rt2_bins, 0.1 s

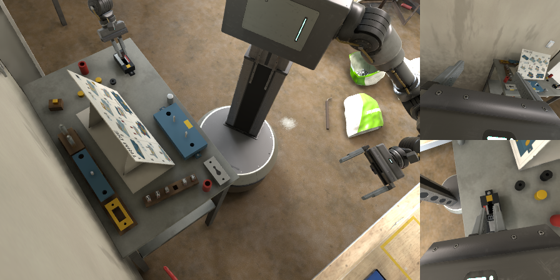R 206 -575 72, 27 50 -82, 88 -48 0, 15. L 455 400 351, 74 -64 -18, -65 -76 5, 110. Base. Camera 966 78 1231, -43 -11 -90, -42 90 9

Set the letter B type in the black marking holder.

0 128 127 127 128 128 128 255 128 128 128 128 128 128 0 128 128 128
